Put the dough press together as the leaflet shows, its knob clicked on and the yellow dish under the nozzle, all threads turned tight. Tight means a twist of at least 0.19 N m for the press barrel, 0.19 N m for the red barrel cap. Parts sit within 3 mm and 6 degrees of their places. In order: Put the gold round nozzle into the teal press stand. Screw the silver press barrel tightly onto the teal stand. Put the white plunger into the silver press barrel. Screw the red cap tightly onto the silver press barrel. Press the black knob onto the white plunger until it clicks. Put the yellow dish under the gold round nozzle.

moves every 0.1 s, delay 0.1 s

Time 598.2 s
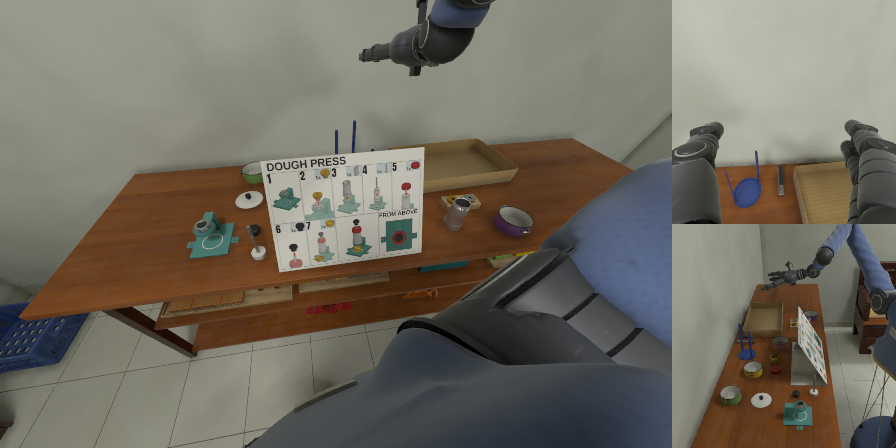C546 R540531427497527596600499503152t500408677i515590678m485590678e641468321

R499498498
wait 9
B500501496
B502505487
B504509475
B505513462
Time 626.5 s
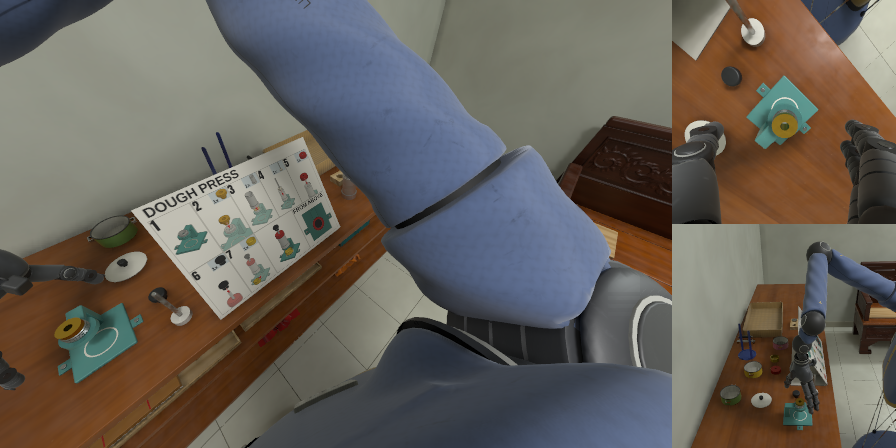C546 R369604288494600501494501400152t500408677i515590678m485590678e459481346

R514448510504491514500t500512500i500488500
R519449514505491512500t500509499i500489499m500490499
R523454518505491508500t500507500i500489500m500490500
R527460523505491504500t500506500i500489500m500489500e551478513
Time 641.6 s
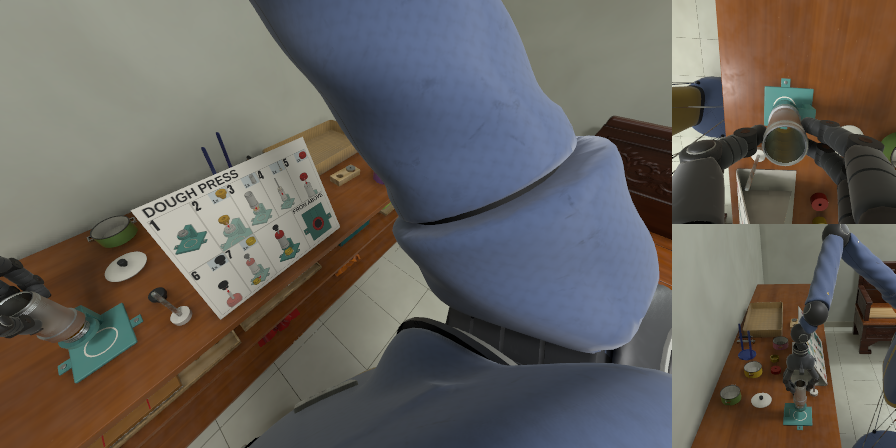C546 R369595288500600500428500570042t500467676i515531678m485531678e463460328

R500507499
R501508499
R501507499
R500506499
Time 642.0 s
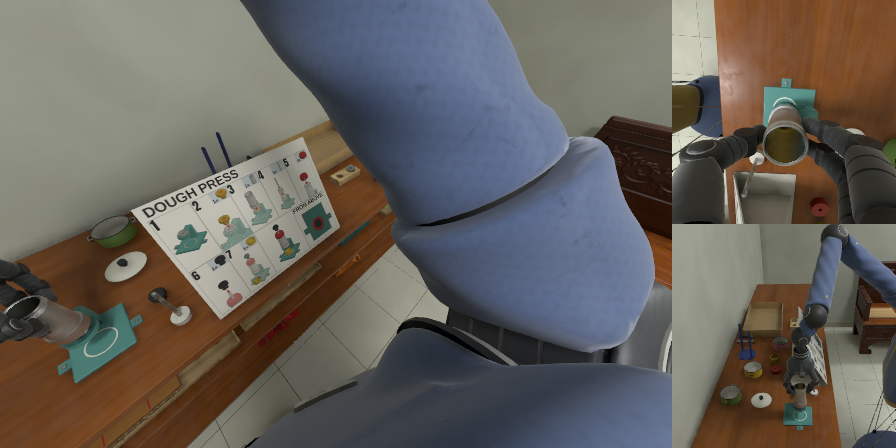C546 R369598288500600500428500570042t500467676i515531678m485531678e462462329

R500505499
R501503499
hold
hold
R501502499500521499500
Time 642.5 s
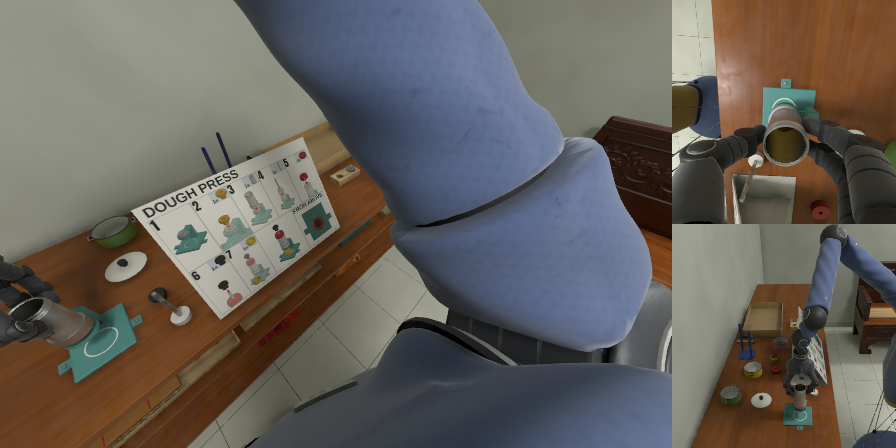C546 R369600288499600500428500570041t500467676i515531678m485532678e461463329

R501502499500543500500
R501502499500551500500
R501502500500551500500
R500502499500550500500
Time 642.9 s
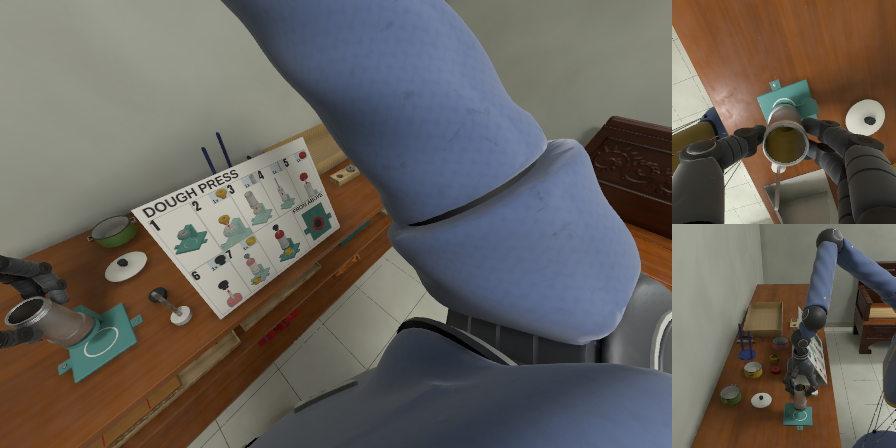C546 R369600287500600500480500598041t500467676i515531678m485531678e460470337

R500502500500550500500
R501502500500550500500
R501502500500550500500e495519513
R501502500500550499500
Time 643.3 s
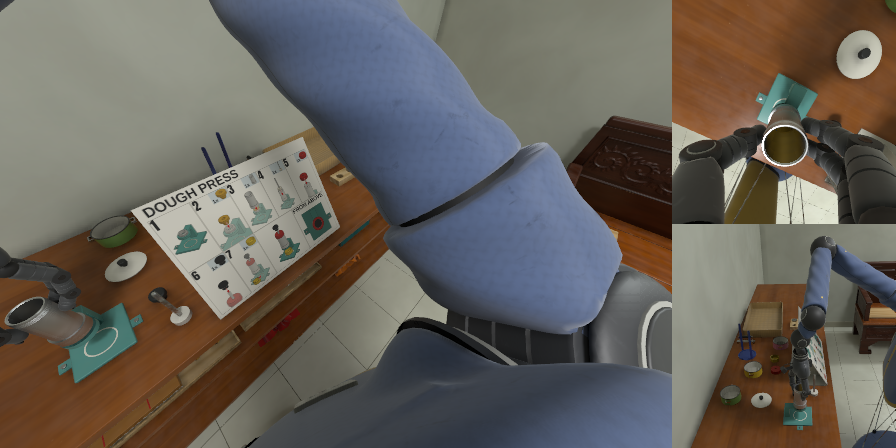C546 R368600288499600500552501585041t500467676i515531677m485531678e458478343

R501501500500550499500
R501501500500550500500
R501501500500550500500
R501501500500550500500e496518510
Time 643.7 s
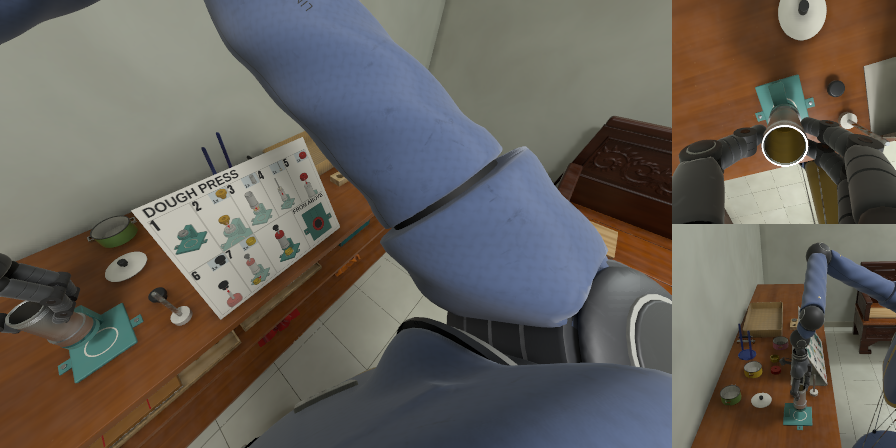C546 R368600288499600500593501536042t500467676i515530677m485531678e457484347

R501501501500550500500
R502501501500550500500
R502501500500550500500
R502501500500550500500e496516506
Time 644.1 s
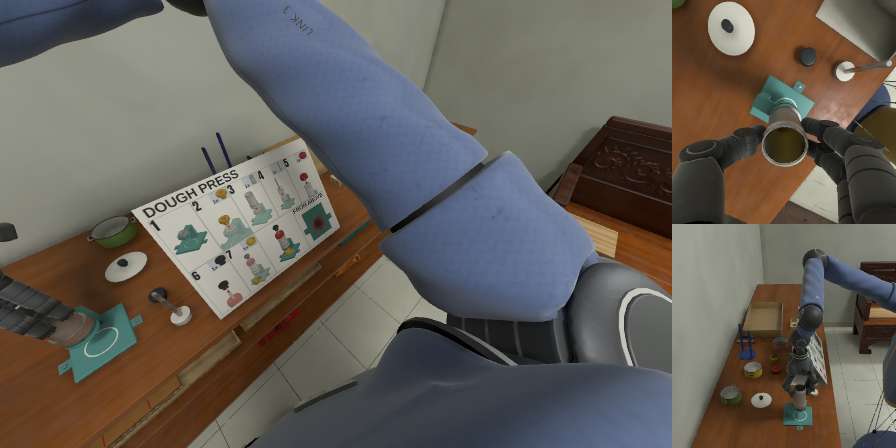C546 R368600288499600500589501454042t500467676i515530677m485531678e455494352

R502501500500549499500e498509503
R502501500500546499500e500497498
R502501500500544500500e500499500
R502501500500544500500
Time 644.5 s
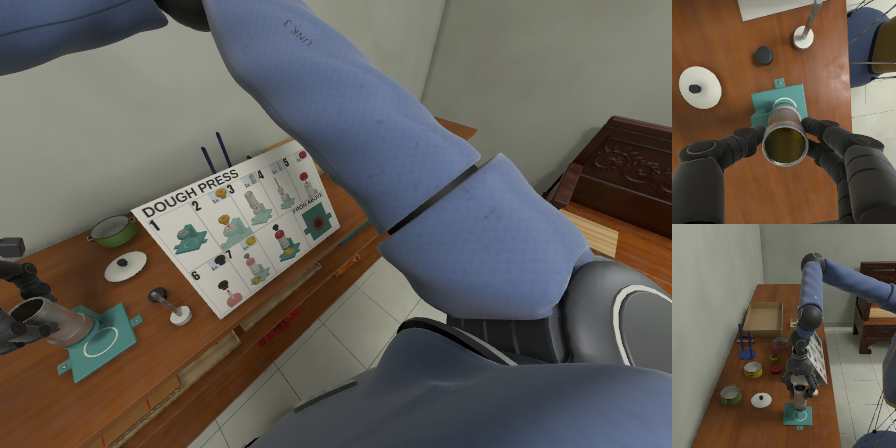C546 R369600288500600500537500407042t500467676i515531678m485531678e455494352

R502501500500544500500e500505503
R502501500500545500500e501496498
R503501499500547500500e500501500
R502501499500547500500
